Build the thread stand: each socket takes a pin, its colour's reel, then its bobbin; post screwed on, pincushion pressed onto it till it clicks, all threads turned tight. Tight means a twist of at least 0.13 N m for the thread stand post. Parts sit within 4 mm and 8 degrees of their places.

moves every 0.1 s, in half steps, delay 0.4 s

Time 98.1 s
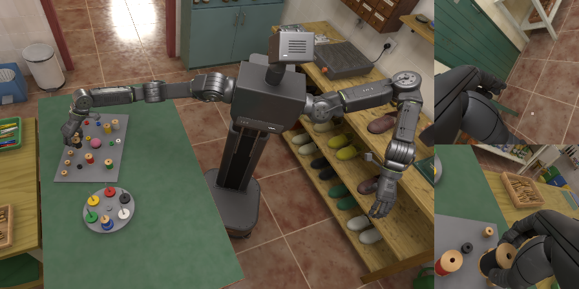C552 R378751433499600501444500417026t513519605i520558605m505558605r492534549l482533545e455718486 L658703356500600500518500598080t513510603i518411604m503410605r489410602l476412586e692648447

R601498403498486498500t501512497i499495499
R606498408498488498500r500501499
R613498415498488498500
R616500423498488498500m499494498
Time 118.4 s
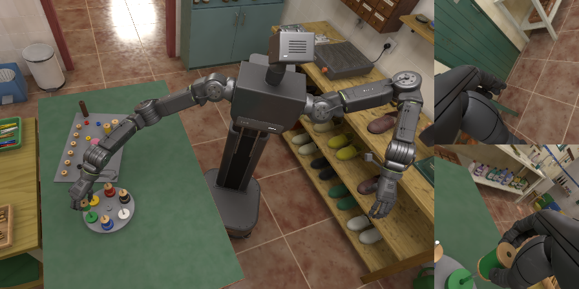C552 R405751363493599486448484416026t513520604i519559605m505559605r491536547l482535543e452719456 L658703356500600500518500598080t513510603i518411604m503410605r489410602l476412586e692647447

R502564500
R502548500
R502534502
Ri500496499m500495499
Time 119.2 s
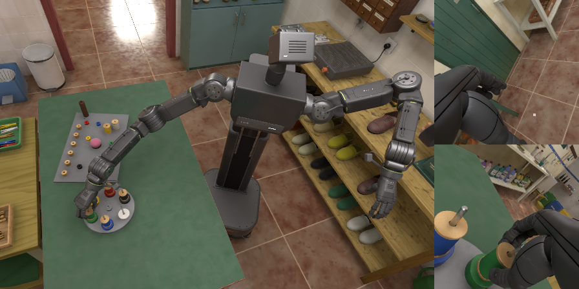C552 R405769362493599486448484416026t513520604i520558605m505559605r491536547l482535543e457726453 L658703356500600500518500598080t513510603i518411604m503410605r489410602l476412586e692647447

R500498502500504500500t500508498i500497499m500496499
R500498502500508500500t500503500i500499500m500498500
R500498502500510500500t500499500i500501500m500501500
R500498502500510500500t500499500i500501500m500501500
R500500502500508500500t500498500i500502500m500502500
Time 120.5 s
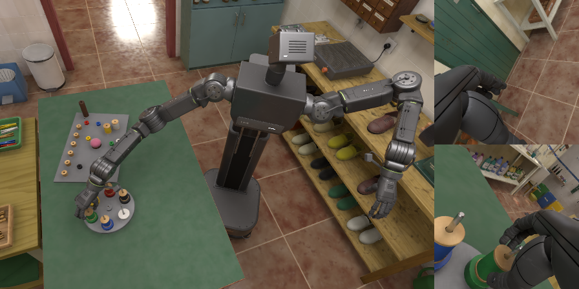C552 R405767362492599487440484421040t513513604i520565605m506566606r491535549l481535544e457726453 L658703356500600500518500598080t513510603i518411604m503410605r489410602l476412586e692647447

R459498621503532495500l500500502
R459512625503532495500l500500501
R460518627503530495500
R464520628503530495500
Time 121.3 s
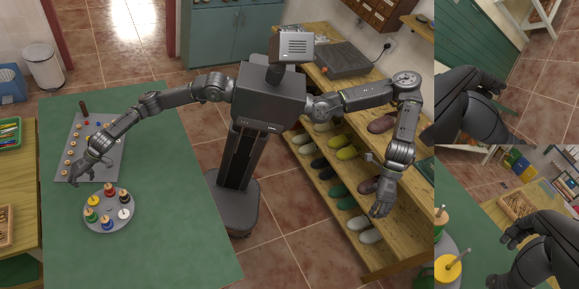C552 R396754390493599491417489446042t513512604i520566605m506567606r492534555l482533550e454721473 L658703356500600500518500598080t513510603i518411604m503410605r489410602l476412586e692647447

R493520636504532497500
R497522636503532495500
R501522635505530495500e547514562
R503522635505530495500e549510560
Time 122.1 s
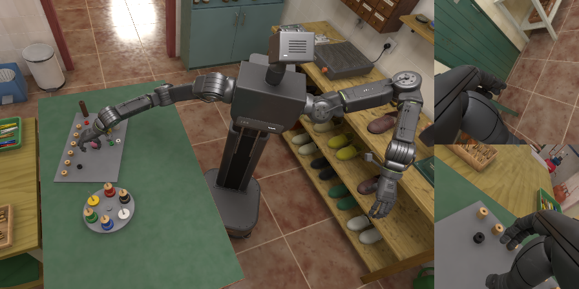C552 R391760435496600496402495478042t513512604i520566605m506567606r492534555l482533550e468729496 L658703356500600500518500598080t513510603i518411604m503410605r489410602l476412586e692648447

R513518615504526497500
R511514591504520497500
R509510565502516498500
R505506538
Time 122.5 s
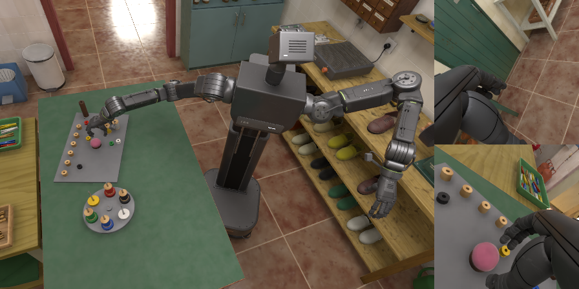C552 R393763455498600498400498493042t513512604i520566605m506567606r492534555l482533550e477731506 L658703356500600500518500598080t513510603i518411604m503410605r489410602l476412586e692648447

hold
hold
hold
hold
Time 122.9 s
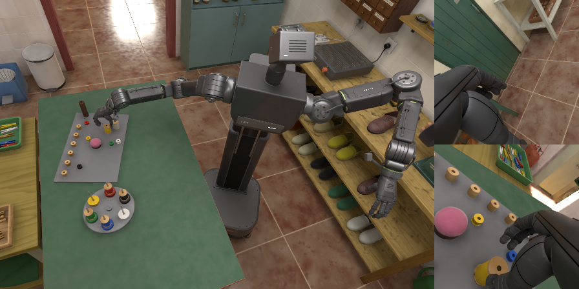C552 R395766475499600499400499509042t513512604i520566605m506567606r492534555l482533550e483732511 L658703356500600500518500598080t513510603i518411604m503410605r489410602l476412586e692647447

hold
R500500498
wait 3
R500518498
R500534498
R500546498502500498500
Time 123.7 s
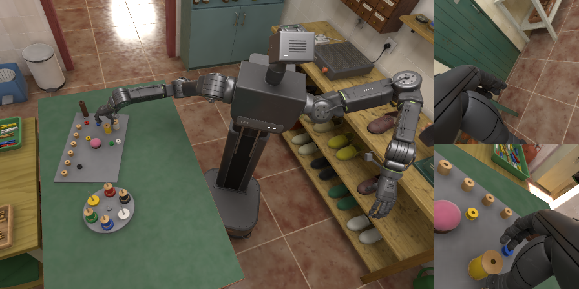C552 R395767477500600500401500511042t513512604i520566605m506567606r492534555l482533550e484732511 L658703356500600500518500598080t513510603i518411604m503410605r489410602l476412586e692647447

R500542500
R500530500
hold
hold
hold
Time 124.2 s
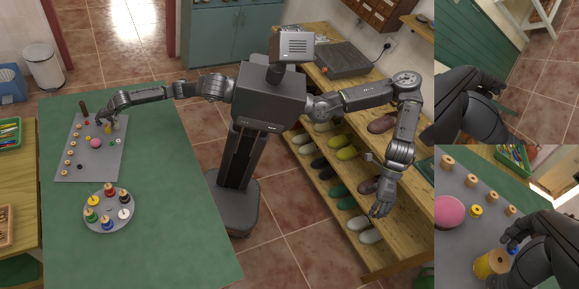C552 R395771477500600500401500511042t513512604i520566605m506567606r492534555l482533550e485733510 L658703356500600500518500598080t513510603i518411604m503410605r489410602l476412586e692647447

hold
Rt500505500i500495501m500494500
hold
Rt500505500i500495500m500494500
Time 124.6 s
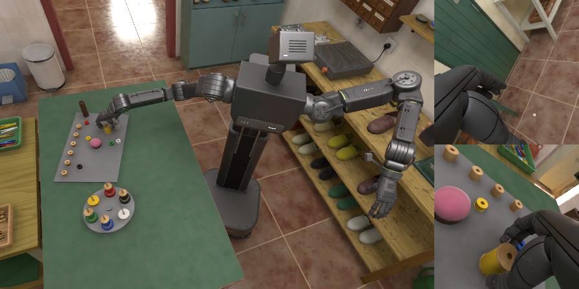C552 R395775477501600501401501511042t513512604i520566605m506567606r492534555l482533550e485734509 L658703356500600500518500598080t513510603i518411604m503410605r489410602l476412586e692647447

Rt500504500i500495500m500495500
Rt500504500
Rt500502499m500498499
Rt500506499i499497499m500497499r500500499l500500499
Rt501511498i499495499m500495498r500500497l501500498
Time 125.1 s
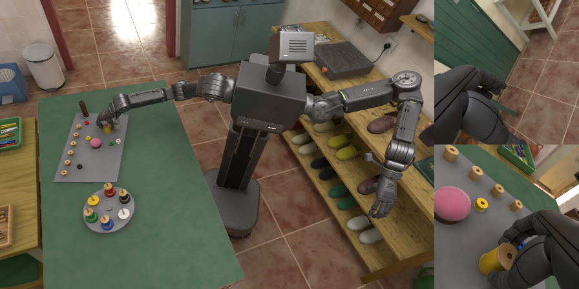C552 R395775477501600501401501511032t513517605i520561606m506561606r492534555l482533550e485734509 L658703356500600500518500598080t513510603i518411604m503410605r489410602l476412586e692647447

R500488500501494504500t501511498m500494498
R500468498499486508500t500508499l501501498
R503442490499478510500r500500498l501500498
R503416477499474510500r500500498l500500498
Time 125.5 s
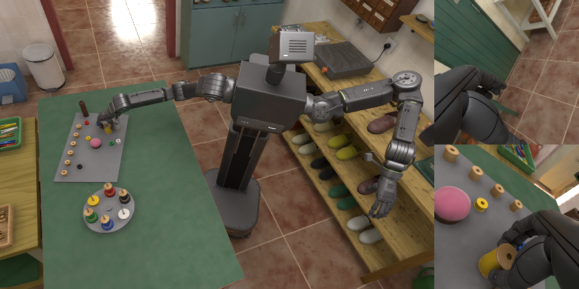C552 R395775477501600501401501511028t513518604i520558606m506559605r492534555l482533550e485734509 L658703356500600500518500598080t513510603i518411604m503410605r489410602l476412586e692647447

R505402453500472512500m499495499r500500498l500500498e485468520
R506402426500472512500t500508498i500497499m499496499r500500498e473470508
R506416402499472510500r500501498l500501499e460478492
R506434386499474506500t500507498m500496499l500501499e452484475
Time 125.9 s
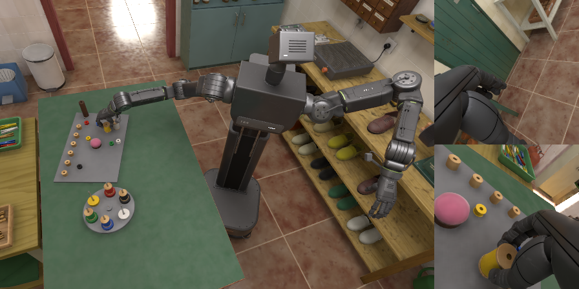C552 R395771476497600500400497504026t513519605i520557606m506558605r492534552l483533547e486733511 L658703356500600500518500598080t513510603i518411604m503410605r489410602l476412586e692647447

R506452374499472504500t500509498i499497499e444486464
R507466368498472502500t501512498i499496499m500494498r500501499l500501499e441484456
R507478366498472500500i499495499e438484450
R509486365498472500500m500493498r500501499l500501499e439482444
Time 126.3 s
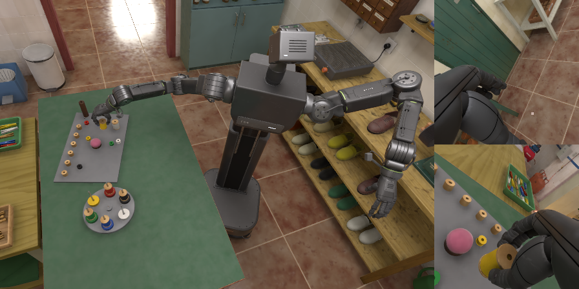C552 R396755466490600500401490488026t513519604i520557605m505558605r492534550l482533545e482728513 L658703357500600500518500598080t513510603i518411604m503410605r489410602l476412586e692647447

R507492366498472500500r500501499e439480438
R507494366498472500500e440474434
R507496364500472498500t500509498i500496499m500495498
R509498363500472498500t500508498i500497499
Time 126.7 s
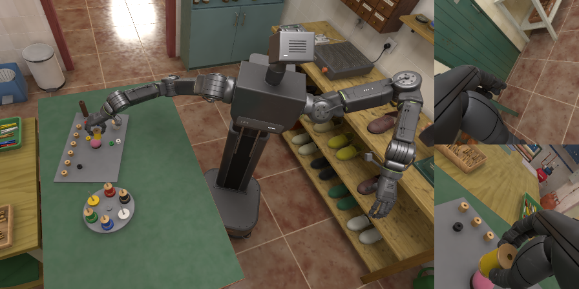C552 R396748443488599498405488472026t513519604i520557605m505558605r492535548l482535544e472725506 L658703356500600500518500598080t513510603i518411604m503410605r489410602l476412586e692647447

R507500364501472496500t500507499m500496499
R509500363501472494500
R505498368503472492500t500511497i499496499m500494498
R505500380505474491500
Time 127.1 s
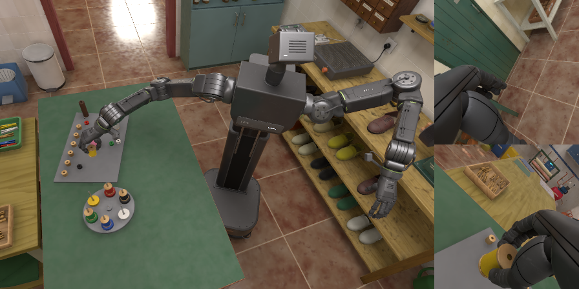C552 R397747423489599496410488458026t513519605i520557605m505558605r492536548l482535543e461721495 L658703356500600500518500598080t513510603i518411604m503410605r489410602l476412586e692648447

R500500401505476491500
R497502426507476493500t500511498
R499504450505478493500t500512498i499495499
R502504471503484495500
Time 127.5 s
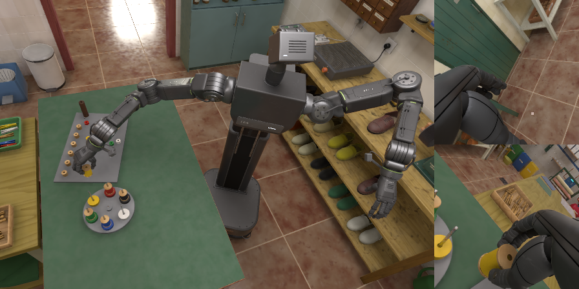C552 R399747395494600496419493442026t513519605i520557605m505558605r492536548l482535543e450711480 L658703356500600500518500598080t513510603i518411604m503410605r489410602l476412586e692647447

Rt501510498i499496499
Rt501508499i500497500m500495499
hold
R502498502498500500500t500507499i500497500m500496499
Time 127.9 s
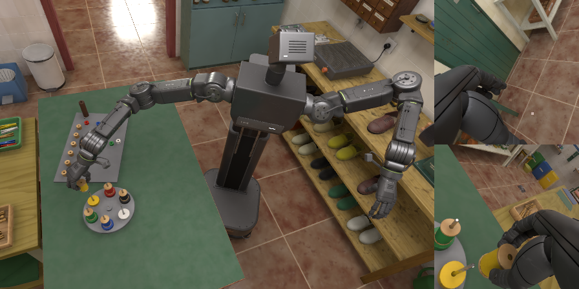C552 R398748381499600500428499431026t512519604i520557605m505558605r492536548l482535543e446706466 L658703356500600500518500598080t513510603i518411604m503410605r489410602l476412586e692647447

Rt500506499i499498500r500500501l500499501
Rt500504499i499499499m500497499r500499501
R500498502r500499502l501499502
hold
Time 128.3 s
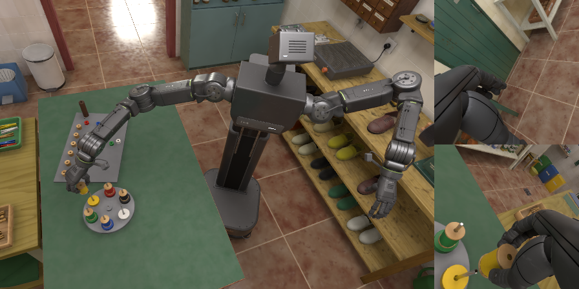C552 R399749379500600501431501428026t513519605i520557606m505559606r492536548l482535543e447707464 L658703356500600500518500598080t513510603i518411604m503410605r489410602l476412586e692647447

Rt500506499r500500502
R501496504t500508498i500497499m500495498r500500501
Rt500509498r500500499l500500499
Rt500509498
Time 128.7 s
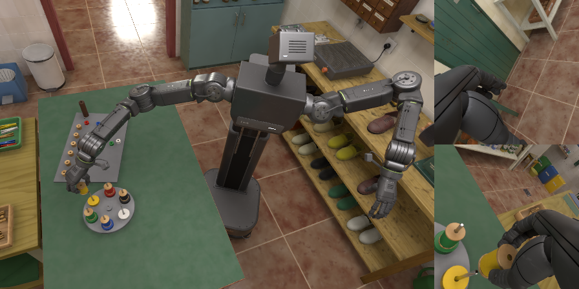C552 R399749379500600500431500428027t512518605i520557605m505559606r492535549l482534544e447707464 L658703356500600500518500598080t513510603i518411604m503410605r489410602l476412586e692647447

Ri500497500r499500498
Rr499501498l500501499
hold
R503498504
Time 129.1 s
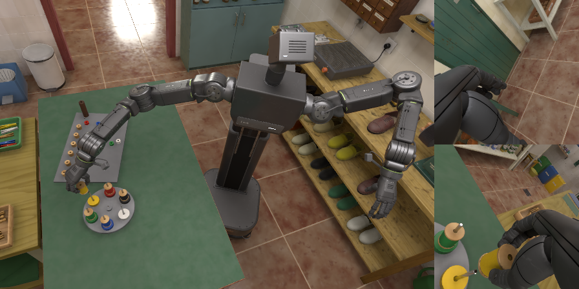C552 R398748379500600500431500428026t512519604i520557605m505558605r492535550l482534545e447707464 L658703356500600500518500598080t513510603i518411604m503410605r489410602l476412586e692647447

R513504504
R525508504500500502500
R527514504
R521518505
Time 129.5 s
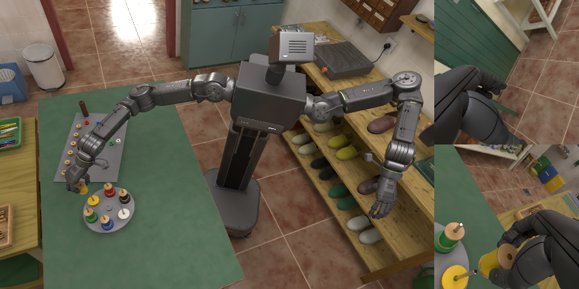C552 R398748379500600500431500428026t512519604i520557605m505559605r491536548l482535544e447707464 L658703356500600500518500598080t513510603i518411604m503410605r489410602l476412586e692647447

R511524505
R505532503
R502548502502500500500
R502564500
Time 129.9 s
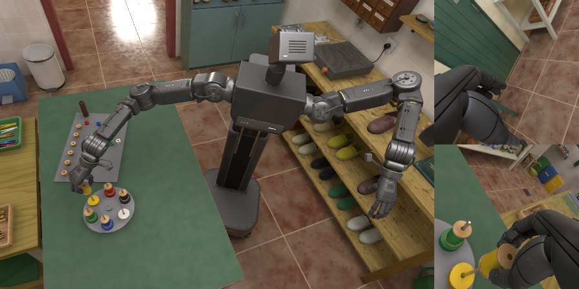C552 R402750380499600501431500428026t512519604i520557605m505559605r491536548l482535544e447707466 L658703356500600500518500598080t513510603i518411604m503410605r489410602l476412586e692647447

R502570500
R504568499
R502552502
R502538502
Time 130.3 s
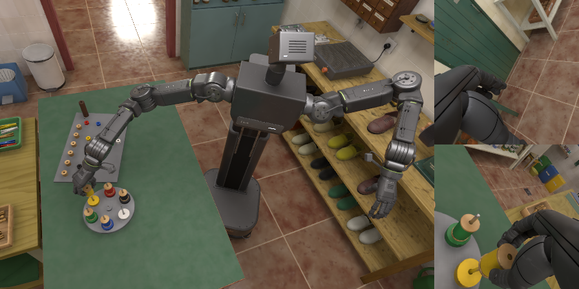C552 R402755380499600501431500428026t512519604i520557605m505559605r491536548l482535544e447709466 L658703356500600500518500598080t513510603i518411604m503410605r489410602l476412586e692647447

R502520502
R502508502
hold
hold
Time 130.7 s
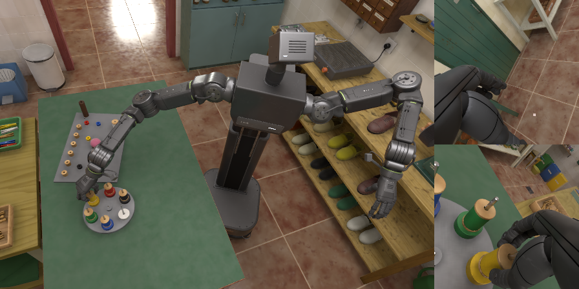C552 R403767379499600501431500428026t512519604i520557605m505559605r491536548l482535544e450715464 L658703356500600500518500598080t513510603i518411604m503410605r489410602l476412586e692647447

Rt501507499m500495499
Rt500503500i500499500m500498500
Rt500499500i500501500m500501500
Rt500499500i500501500
Rt500498500i500502500m500502500
Rt500498500i500503500m500502500
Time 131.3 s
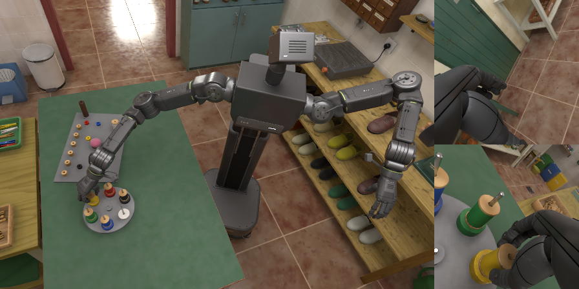C552 R403770380499600501431500428026t512519604i520557605m505559605r491536548l482535544e451716464 L658703356500600500518500598080t513510603i518411604m503410605r489410602l476412586e692647447

Rt500496500i500505500m500504500
Rt500495500i500507500m500505500r500498502l500498502
Rr500499503l500499502
Rt501498500i499503500r500499506l501498503
Rl501499504
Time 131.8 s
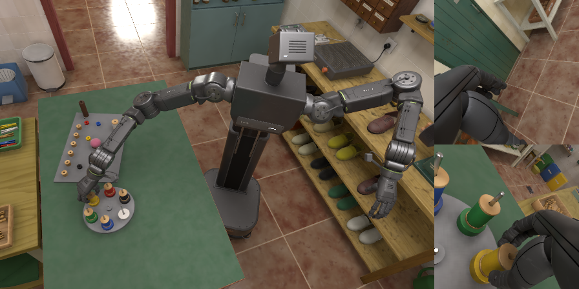C552 R403770380499600501431500428031t512517604i521560605m505561606r491536548l482535544e451716464 L658703356500600500518500598080t513510603i518411604m503410605r489410602l476412586e692647447

Rr500499504
Rr500500502l500500502
R500482502l500500501
R500460502r500500501l500500501
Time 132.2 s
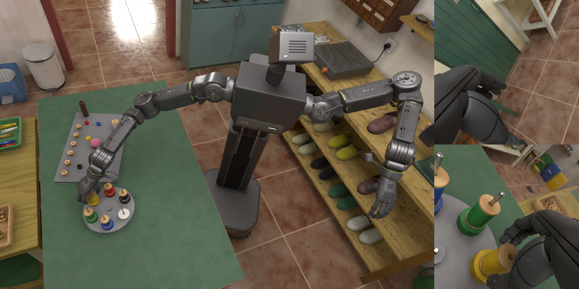C552 R403770380499600501431500428041t512512604i520566605m505566606r491534551l482533546e451716464 L658703356500600500518500598080t513510603i518411604m503410605r489410602l476412586e692647447

R499428510
R495406521e476436532
R489410552e476424556
R483428581500500498500e490452574
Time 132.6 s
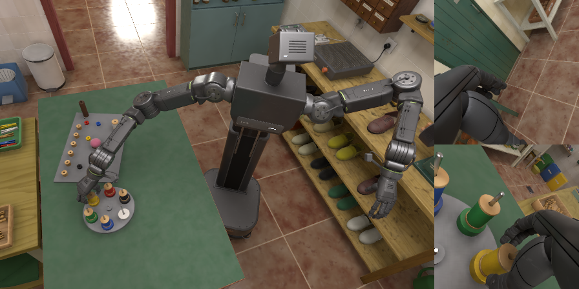C552 R403770380499600501431500428041t513512604i520566605m505566606r491534555l482533549e450716464 L658703356500600500518500598080t513510603i518411604m503410605r489410602l476412586e692647447

R479464606e513500587
R473490621e531540588
R469512632500500500500e541554587
R469520638e547552584
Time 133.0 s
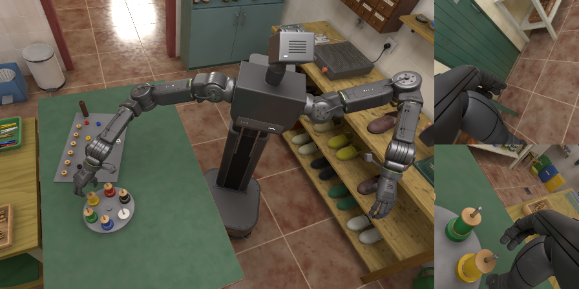C552 R402756383499600501430500428041t513512604i520567605m505566606r491534556l482532550e447707469 L658703356500600500518500598080t513510603i518411604m503410605r489410602l476412586e692647447

R476524639e550546582
R484524640e554540579
R492524639e558534577
R500524639e559528574
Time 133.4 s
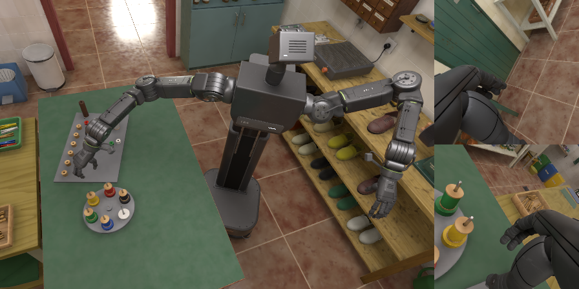C552 R398752401500600500431500428041t513512604i520567605m505566606r491534556l482532550e451710484 L658703356500600500518500598080t513510603i518411604m503410605r489410602l476412586e692647447

R506526639e563522574
R510526638
R513524635
R517524633e567518555
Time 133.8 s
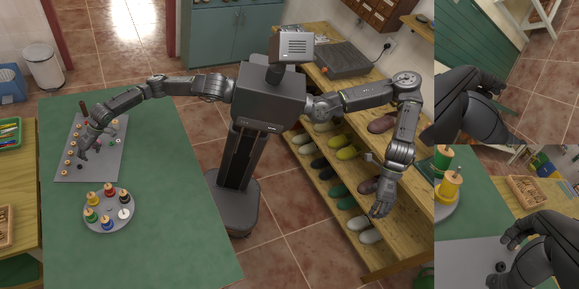C552 R395755422500600500431500428041t513512604i520567605m505566606r491534556l482532550e460717497 L658703356500600500518500598080t513510603i518411604m503410605r489410602l476412586e692648447

R519524633500500498500e571528542
R523524632e568526537
R524524626
R525522618
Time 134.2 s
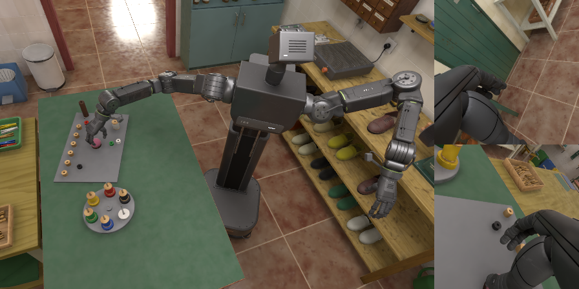C552 R397760448499600500431500428041t513512604i520567605m505566606r491534556l482532550e471721509 L658703356500600500518500598080t513510603i518411604m503410605r489410602l476412586e692647447

R520516596
R517512574
R510508543
R505504520
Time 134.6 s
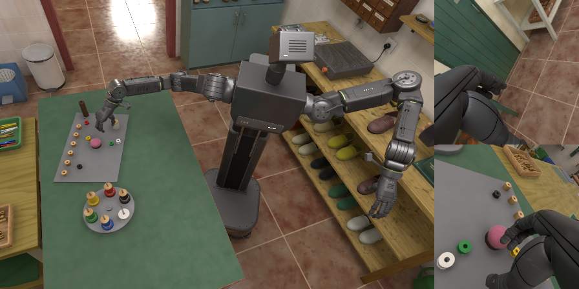C552 R400764470500600499431500428041t513512604i520567605m505566606r491534556l482532550e483725517 L658703356500600500518500598080t513510603i518411604m503410605r489410602l476412586e692647447

hold
hold
hold
hold
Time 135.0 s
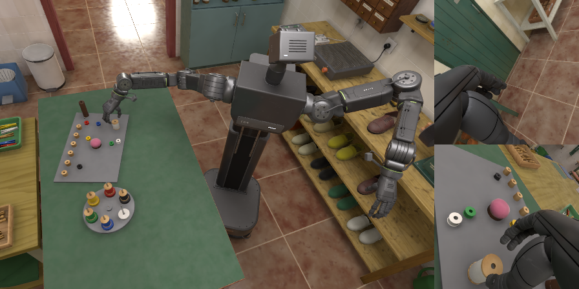C552 R404767484500600500431500428041t513512604i520567605m505566606r491534556l482532550e489725521 L658703357500600500518500598080t513510603i518411604m503410605r489410602l476412586e692647447

hold
R500500498
R499502496
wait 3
R500516502
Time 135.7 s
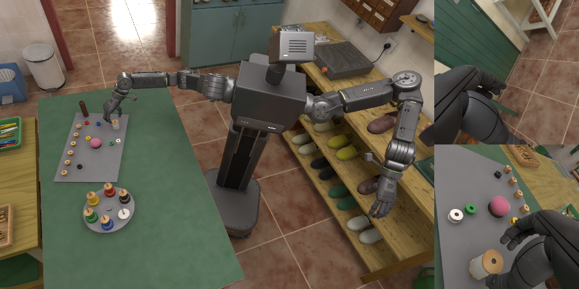C552 R404767485500600500431500428041t513512604i520567605m505566606r491534556l482532550e490725521 L658703356500600500518500598080t513510603i518411604m503410605r489410602l476412586e692647447

R500532502
R500544502
R500542500
R500530500
hold
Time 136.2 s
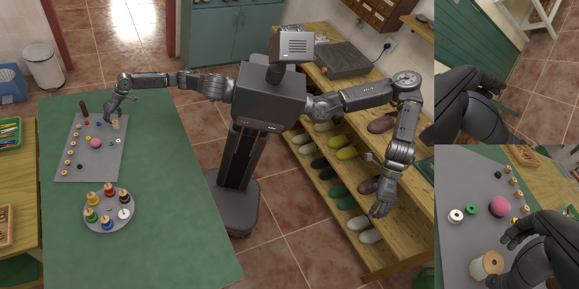C552 R404768485500600500431500428041t513512604i520567605m505566606r491534556l482532550e489725520 L658703356500600500518500598080t513510603i518411604m503410605r489410602l476412586e692647447

hold
hold
Rt500503500i500497500m500496500
Rt500505500i500495500m500494500
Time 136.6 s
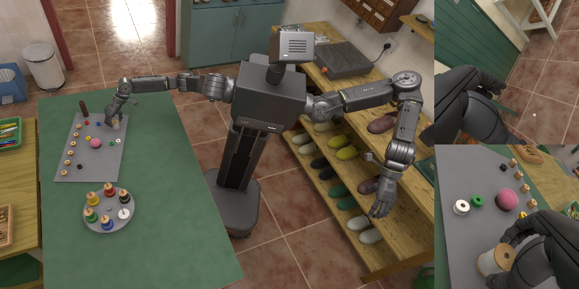C552 R404775485500600500431500428041t513512604i520567605m505566606r491534556l482532550e490728519 L658703356500600500518500598080t513510603i518411604m503410605r489410602l476412586e692647447

Rt500505500i500495500m500494500
Rt500504500i500494500m500495500
Rt500504500
Rt500501500i500499500
Rt500504499i500498499m500497498r500500499
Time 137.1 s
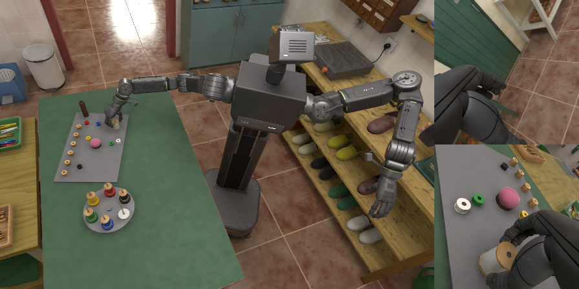C552 R404775485500600500431500428036t513515604i520564606m505563606r491534556l482532550e490728518 L658703356500600500518500598080t513510603i518411604m503410605r489410602l476412586e692647447

Rt500509498i500496499m500495498r500500498l501501498
R500496498t501512498i500495499m500494498r500500497
R503484490l501500498
R507470477500498500500t501512498i499494499m500493498r500500498l500500498
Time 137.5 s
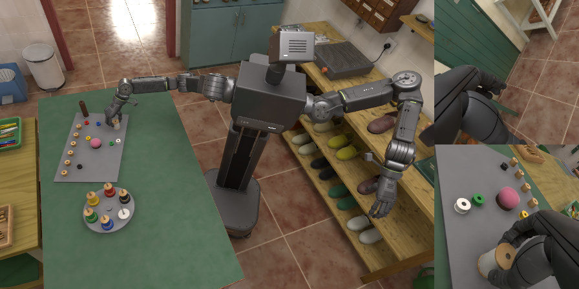C552 R404775485500600500431500428029t513518605i520559606m505559606r491534556l482532550e490728519 L658703356500600500518500598080t513510603i518411604m503410605r489410602l476412586e692647447

R515460449500496500500r500500498l500500498
R521458420500492500500r500500498l500500498
R527462395500490500500r500500498l500500498
R529468381500490500500
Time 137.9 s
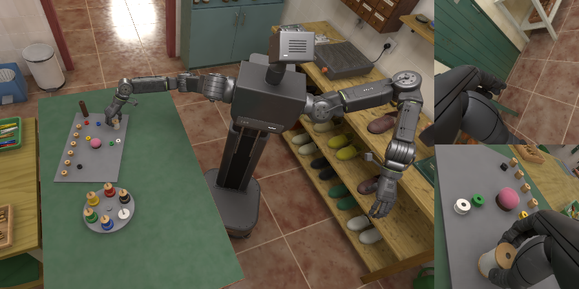C552 R404775484500600500431500428026t513519604i520558605m506558605r491534553l482533548e490728519 L658703356500600500518500598080t513510603i518411604m503410605r489410602l476412586e692647447

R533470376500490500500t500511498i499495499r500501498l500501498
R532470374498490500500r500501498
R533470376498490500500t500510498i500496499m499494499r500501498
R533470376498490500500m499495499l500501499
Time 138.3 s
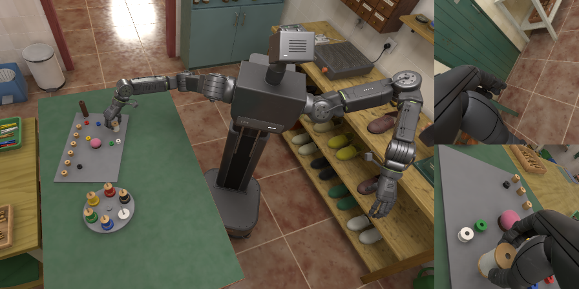C552 R407768473500600500434500425026t513519605i520558605m506558605r492534551l482533545e489727519 L658703357500600500518500598080t513510603i518411604m503410605r489410602l476412586e692647447

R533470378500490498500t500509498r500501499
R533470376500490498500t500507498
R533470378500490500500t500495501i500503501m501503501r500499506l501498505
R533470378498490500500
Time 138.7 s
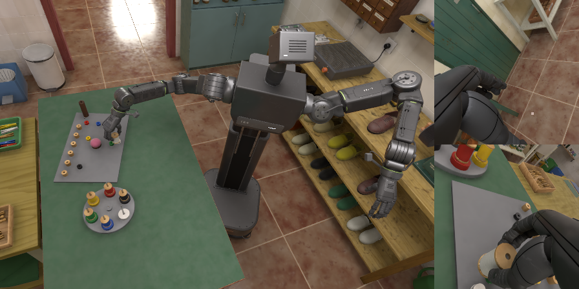C552 R412763451499600500438500422026t513519605i520558605m505558605r492535548l482534543e483728515 L658703356500600500518500598080t513510603i518411604m503410605r489410602l476412586e692647447

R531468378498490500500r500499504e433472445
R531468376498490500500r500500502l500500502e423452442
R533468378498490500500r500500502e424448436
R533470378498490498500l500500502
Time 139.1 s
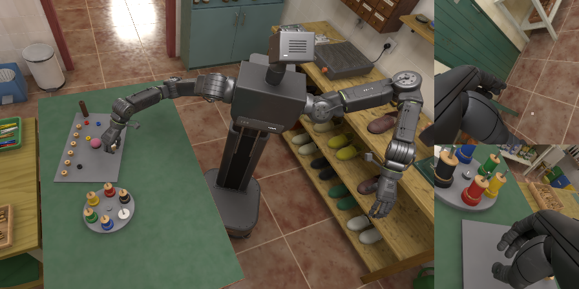C552 R417758430500600501443501418016t513525603i520555605m505554605r492535549l482534544e474728506 L658703356500600500518500598080t513510603i518411604m503410605r489410602l476412586e692647447

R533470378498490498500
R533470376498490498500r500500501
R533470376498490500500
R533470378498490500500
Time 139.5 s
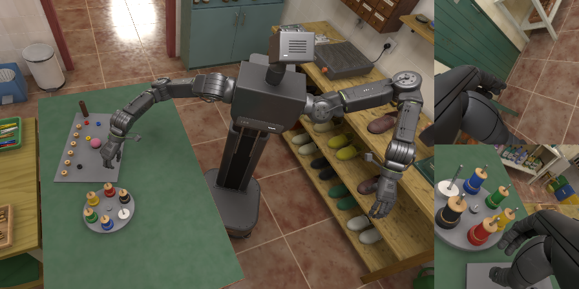C552 R422753411499600501447500415023t513521604i520557605m506557605r492534554l482533548e462722496 L658703356500600500518500598080t513510603i518411604m503410605r489410602l476412586e692647447

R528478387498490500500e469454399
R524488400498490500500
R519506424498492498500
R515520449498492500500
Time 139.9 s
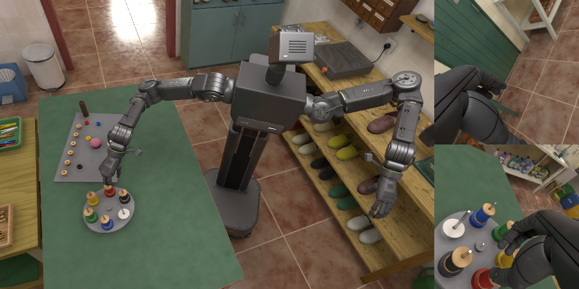C552 R427748389500600500452500412024t513521604i520557605m506557606r492534555l482533550e451712481 L658703356500600500518500598080t513510603i518411604m503410605r489410602l476412586e692648447

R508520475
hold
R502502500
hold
